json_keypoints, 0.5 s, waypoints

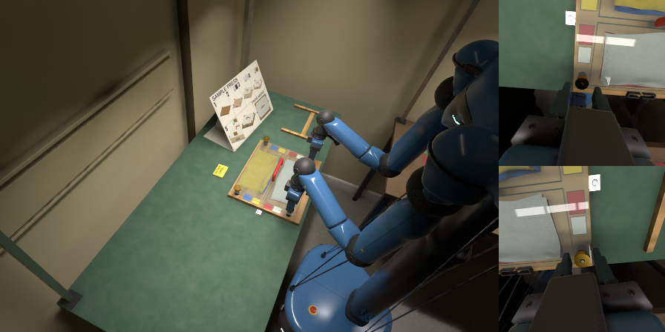R 434 -277 49, 0 0 -100, 22 -97 0, 42. L 384 63 81, -2 0 -100, 4 -100 0, 43. Base. Camera 265 770 1069, 28 -59 -75, -85 -52 9
{"right": {"points": [433.8, -276.7, 168.6, 426.9, -246.9, 48.4, 440.8, -307.5, 48.7]}, "left": {"points": [386.1, 62.8, 200.6, 385.2, 31.3, 80.5, 382.9, 94.6, 80.6]}, "base": [0.0, 0.0, 0.000]}

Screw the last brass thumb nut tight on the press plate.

{"right": {"points": [434.1, -276.7, 169.0, 428.8, -253.6, 48.9, 439.5, -300.3, 49.1]}, "left": {"points": [386.1, 62.9, 200.4, 385.3, 31.3, 80.4, 382.9, 94.7, 80.5]}, "base": [0.2, 0.0, -0.001]}
